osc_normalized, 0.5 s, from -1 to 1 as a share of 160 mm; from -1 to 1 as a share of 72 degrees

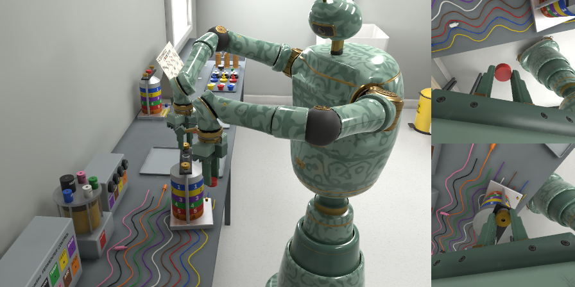R 527 -126 251, 1 2 -100, -93 -37 -1, 25. L 531 174 291, -1 2 -100, -76 -65 -1, 30. Base. Camera 846 1162 920, -28 -85 -45, -95 32 -1

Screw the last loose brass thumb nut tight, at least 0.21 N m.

[0.000, 0.000, 0.000, 0.001, 0.001, -0.007, 0.27, 0.000, 0.000, 0.000, 0.000, 0.000, 0.000, 1.00, 0.000, 0.000, 0.000]
